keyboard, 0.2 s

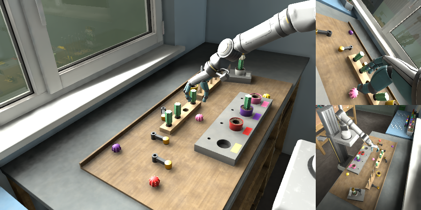R 122 484 838, 1 100 0, -96 1 27, 41, tips 13 12 105, 20 66 105, 5 65 105. Base. Camera 615, -3 52 86, 100 5 0

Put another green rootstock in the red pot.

> a32 f2 w15 e2 index 0 1 0 middle 0 1 0
